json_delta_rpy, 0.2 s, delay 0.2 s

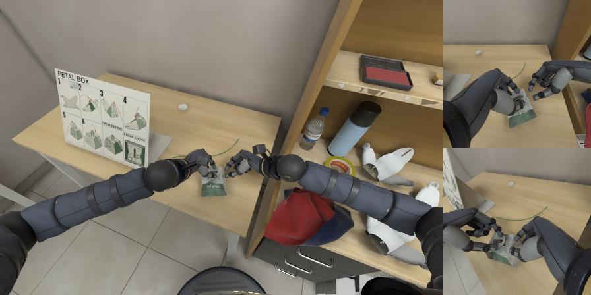R 465 -43 84, -13 74 -67, 99 2 -17, 6, tips 15 32 125, 15 63 125, 7 43 72, -10 40 63, -21 39 57. L 460 6 101, -1 -53 -85, -100 2 0, 8, tips 15 -31 124, 15 -64 125, 7 -44 74, -10 -40 66, -22 -39 60. Base. Head -3 52. Camera 125 -4 652, 62 -3 -79, -5 -100 0

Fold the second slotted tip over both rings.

{"right": {"position": {"x": 8.2, "y": -10.9, "z": 15.2}, "rotation": {"roll": -6.3, "pitch": -3.2, "yaw": 1.1}, "index": {"index_x": -0.2, "index_y": -0.9, "index_z": -0.7}, "little": {"little_x": -0.3, "little_y": 0.0, "little_z": 1.3}}, "left": {"position": {"x": -0.3, "y": -1.5, "z": -7.3}, "rotation": {"roll": 0.4, "pitch": -0.1, "yaw": -0.4}, "grip": 0.08, "index": {"index_x": 0.0, "index_y": 1.2, "index_z": -0.2}}}
